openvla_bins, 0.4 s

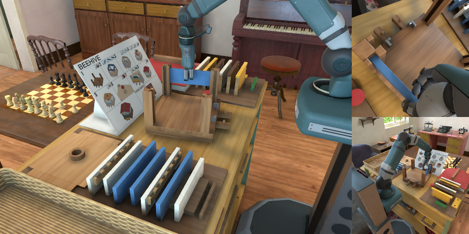R 65 -198 1170, 11 37 92, -14 93 -35, 2, tips 18 51 119, 23 67 96, 5 70 102. Base. Camera 611, 0 -85 -53

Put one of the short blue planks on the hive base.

128 159 148 128 128 128 0 128 128 128 128 128 128 128 128 128 128 128 128
